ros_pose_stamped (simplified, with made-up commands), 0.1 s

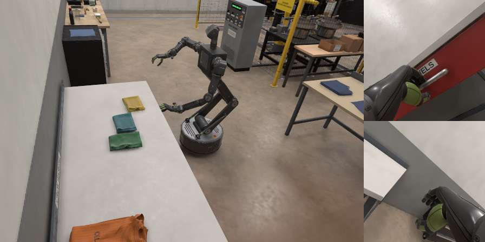R 494 -347 953, 50 -7 -86, 85 -13 50, 47, tips 15 16 124, 21 78 125, 4 78 125, -13 78 122, -27 80 110. L 606 185 705, 88 -1 -47, -47 0 -88, 13, tips 15 -33 124, 21 -62 125, 4 -62 125, -12 -61 122, -28 -64 110. Base. Camera 1163 2078 2001, -32 -75 -58, -94 34 8
right_pose: {position: {x: 0.4944, y: -0.3474, z: 0.9532}, orientation: {x: 0.731, y: 0.631, z: 0.171, w: 0.197}}
right_gripper: {position: 0.0472}
right_thumb: {thumb_x: 0.0149, thumb_y: 0.0157, thumb_z: 0.1239}
right_index: {index_x: 0.0214, index_y: 0.0777, index_z: 0.1252}
right_middle: {middle_x: 0.0039, middle_y: 0.0780, middle_z: 0.1253}
right_ring: {ring_x: -0.0128, ring_y: 0.0781, ring_z: 0.1216}
right_little: {little_x: -0.0272, little_y: 0.0800, little_z: 0.1096}
left_pose: {position: {x: 0.6056, y: 0.1853, z: 0.7054}, orientation: {x: -0.606, y: 0.605, z: -0.368, w: 0.363}}
left_gripper: {position: 0.0133}
left_thumb: {thumb_x: 0.0151, thumb_y: -0.0334, thumb_z: 0.1242}
left_index: {index_x: 0.0210, index_y: -0.0615, index_z: 0.1250}
left_middle: {middle_x: 0.0037, middle_y: -0.0619, middle_z: 0.1250}
left_ring: {ring_x: -0.0122, ring_y: -0.0607, ring_z: 0.1218}
left_little: {little_x: -0.0276, little_y: -0.0635, little_z: 0.1095}
base: {forward: 0.0000, left: 0.0000, turn_left: 0.000}

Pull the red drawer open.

right_pose: {position: {x: 0.4943, y: -0.3472, z: 0.9534}, orientation: {x: 0.730, y: 0.631, z: 0.171, w: 0.198}}
right_gripper: {position: 0.0475}
right_thumb: {thumb_x: 0.0150, thumb_y: 0.0154, thumb_z: 0.1239}
right_index: {index_x: 0.0214, index_y: 0.0770, index_z: 0.1252}
right_middle: {middle_x: 0.0039, middle_y: 0.0781, middle_z: 0.1253}
right_ring: {ring_x: -0.0127, ring_y: 0.0774, ring_z: 0.1216}
right_little: {little_x: -0.0272, little_y: 0.0794, little_z: 0.1096}
left_pose: {position: {x: 0.6038, y: 0.1858, z: 0.7052}, orientation: {x: -0.606, y: 0.605, z: -0.368, w: 0.362}}
left_gripper: {position: 0.0068}
left_thumb: {thumb_x: 0.0151, thumb_y: -0.0368, thumb_z: 0.1242}
left_index: {index_x: 0.0211, index_y: -0.0580, index_z: 0.1250}
left_middle: {middle_x: 0.0037, middle_y: -0.0578, middle_z: 0.1250}
left_ring: {ring_x: -0.0122, ring_y: -0.0557, ring_z: 0.1218}
left_little: {little_x: -0.0276, little_y: -0.0628, little_z: 0.1094}
base: {forward: -0.0001, left: 0.0000, turn_left: 0.000}
